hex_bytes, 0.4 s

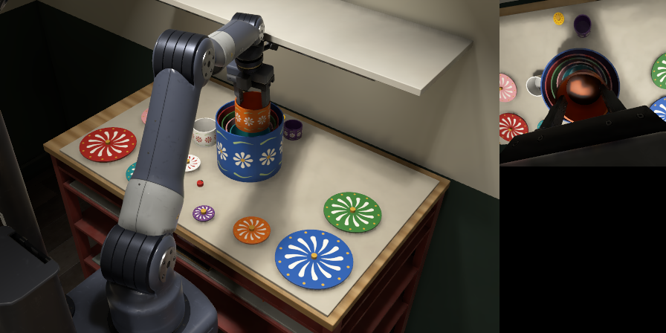R 9 830 1263, 7 99 12, 88 0 -47, 64. Base. Camera 1038, 0 64 77, 100 0 0

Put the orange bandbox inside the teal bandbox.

7F578E8E9800800800659800800800
